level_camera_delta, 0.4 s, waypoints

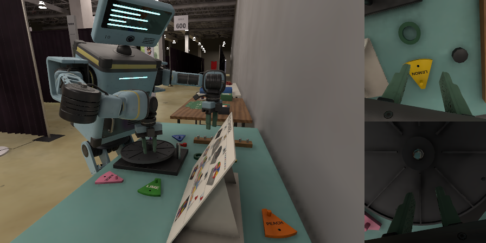R -147 359 815, 1 100 0, 92 0 39, 32. L 141 272 908, -1 100 -1, 63 1 78, 46. Base. Camera 433, 0 27 96, 100 0 0

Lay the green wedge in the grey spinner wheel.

R537507373499443500500 L500500500 B500500500
